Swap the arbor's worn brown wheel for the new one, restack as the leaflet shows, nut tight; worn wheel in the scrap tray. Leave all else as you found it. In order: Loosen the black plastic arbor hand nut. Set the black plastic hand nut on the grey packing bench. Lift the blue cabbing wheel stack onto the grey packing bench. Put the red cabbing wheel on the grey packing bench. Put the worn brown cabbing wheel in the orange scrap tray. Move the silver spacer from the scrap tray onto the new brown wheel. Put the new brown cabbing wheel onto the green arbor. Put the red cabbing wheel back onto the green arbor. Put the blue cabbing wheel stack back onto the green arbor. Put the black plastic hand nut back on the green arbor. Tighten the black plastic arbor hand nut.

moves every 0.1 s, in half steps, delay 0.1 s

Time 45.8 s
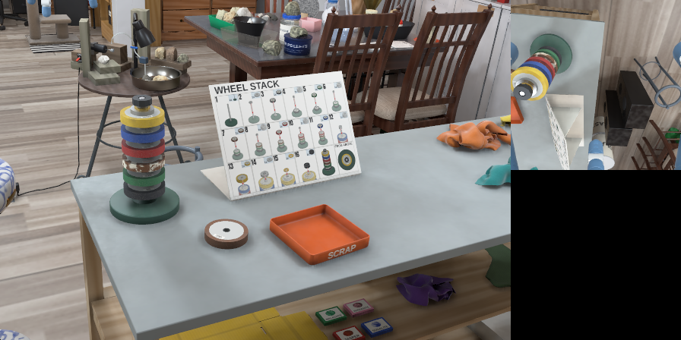C526 R392572590500600499498501600142t500418647i571541647m429541647e324545564

hold
B501498500
B505493500
B511486500
B517479500
B521473500
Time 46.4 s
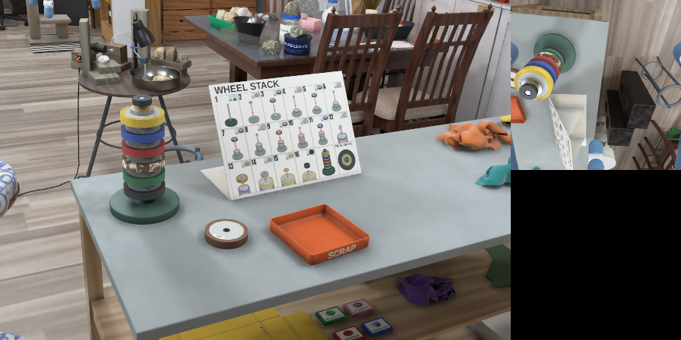C526 R397572584500600499498501600142t500418647i571541647m429541647e329545558

B526467500
B530462500
B534457500
B537453500
B540449500
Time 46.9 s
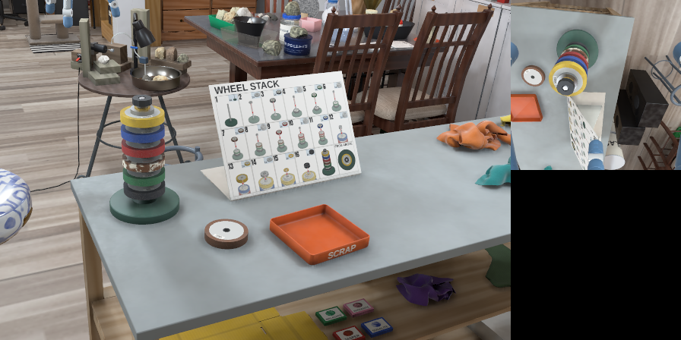C526 R414572563500600499498501600142t500418647i571541647m429541647e346545537

B542447500
B543446501
B543445501
B542445500
B541447500
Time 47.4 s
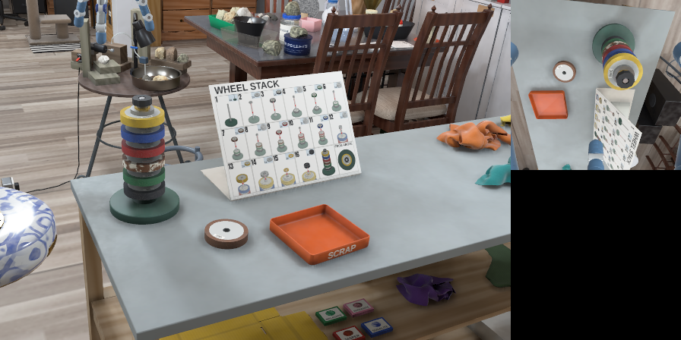C526 R438572534500600499498501600142t500418647i571541647m429541647e370545508

B540449500
B538452500
B534457500
B530462500
B526466500
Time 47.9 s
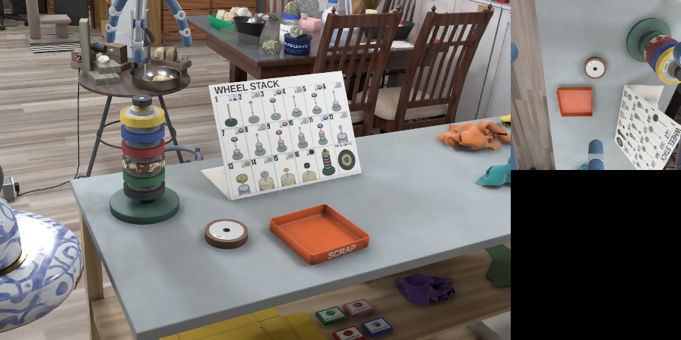C526 R458572509500600499498501600142t500418647i571541647m429541647e390545484

B522472500
B517479500
B511486500
B506493500
hold
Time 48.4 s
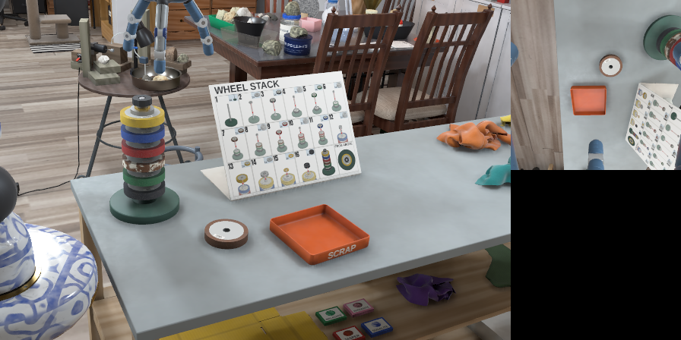C526 R466572499500600499498501600142t500418647i571541647m429541647e398545473

hold
hold
hold
hold
R497502505500502500500
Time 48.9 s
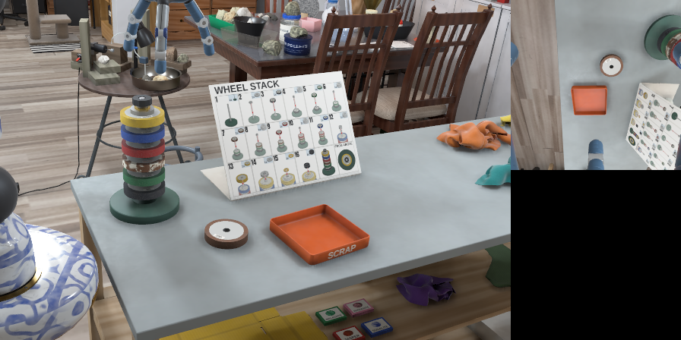C526 R466572500500600499498501600142t500418647i571541647m429541647e398545473

R491510527500510500500t500506500i495497500m505497500
R481518555500518500500t500512500i490494500m510494500
R472526578500524500500t500511500i490494500m510494500
R467532586502528501500t500509499i491495499m509495499
R471528575502530501500t500506500i491495500m509495500
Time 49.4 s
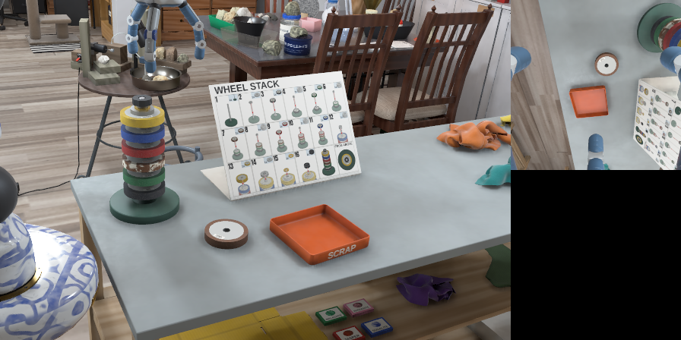C526 R460578517500600499518501598118t500432647i558533647m442533647e397545475

R479520559502530501500t500505500i490495500m510495500
R483518550502532501500t500506500i490494500m510494500
R484518545502536501500t500507500i490494500m510494500
R481516546503538499500t500508500i490494500m510494500
R482516549501538498500t500508500i490494500m510494500
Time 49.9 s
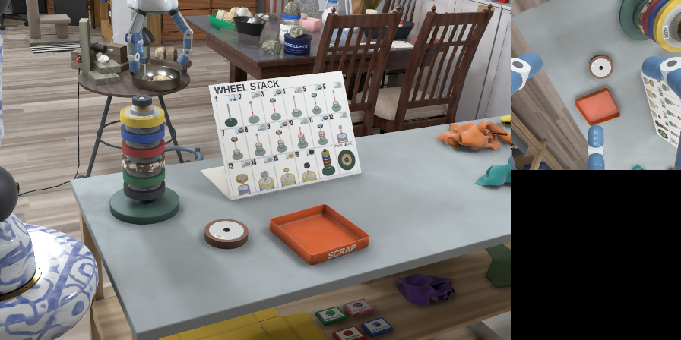C526 R456583530500600500546500589092t500441647i545526647m455526647e399546477

R480522557500536500500t500508500i490494500m510494500
R479526563502536501500t500508500i491495500m509495500
R477526562502538501500t500509500i495498500m504497500
R479524559502536501500t500510500i497498500m503498500
R479528559502534501500t500504500
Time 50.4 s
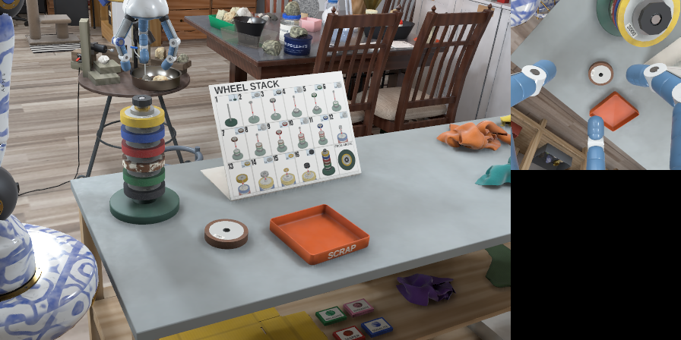C526 R449590548500600499576500565066t500456647i534520647m466519647e403547482

R478532561502532501500t500506499i489493497m511494497
R478536561500532500500t500502500i499500500m501500500
R479540559500532500500t500505500i501501500
R482540549502534501500
R486540536503532499500
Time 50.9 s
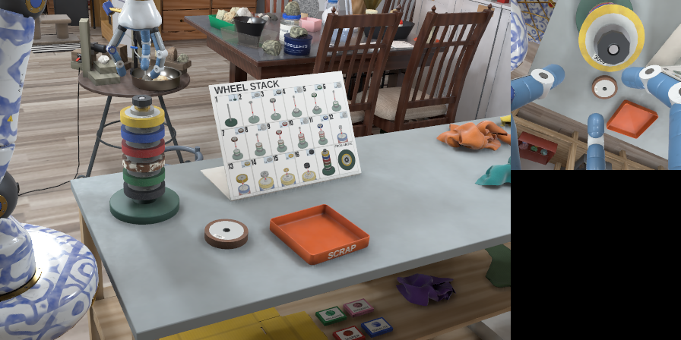C526 R444600562500600499591500541059t500461647i532518646m468519647e408549490

R491542527503526499500
R494544521502518501500
R496528512502510501500
R499510502
hold
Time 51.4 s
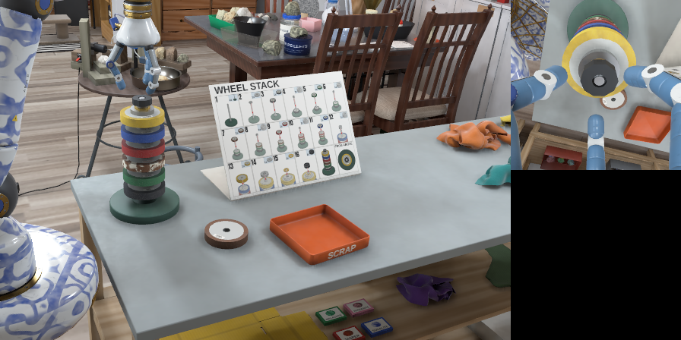C526 R443608567500600500596500527059t500462647i532519646m467519647e409550492

hold
hold
hold
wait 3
R501502498500514500500
R503504499500526500500
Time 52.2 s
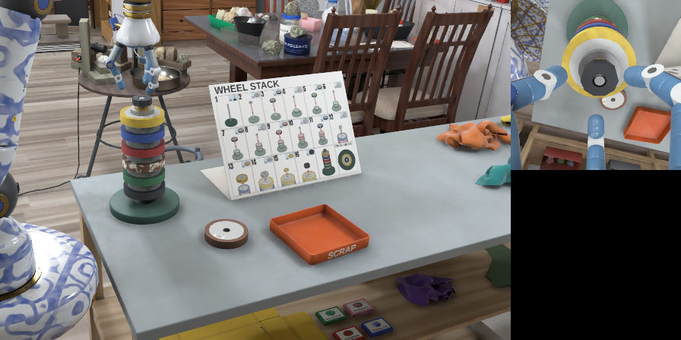C526 R443608567500600500597500526059t500462647i532519646m467519647e409550492

R503506499500532500500
R504506500500534500500
R504506500500534500500
R504508502500532500500
R502510501500532500500
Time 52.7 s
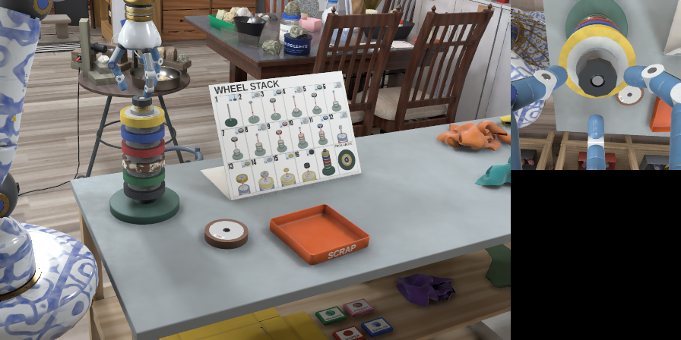C526 R444610567500600500600500492059t500462647i532519646m467519647e409550493

R502510501500532500500
R503516499500524500500
R503524499500514500500t500503500i498499500m503498500
R500528500t500508500i493496500m508495500
R500528500t500512500i490494500m511494500
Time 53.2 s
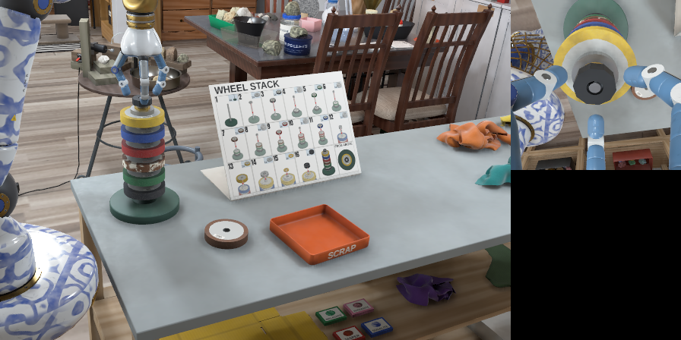C526 R444615567500600500596500474057t500464647i532518646m469518647e409550493

R500518500500500500500t500502500i497498500m504498499
Rt500511496i487492495m514492494
Rt500519491i477487488m523487487
Rt500526488i471483482m529483482
hold
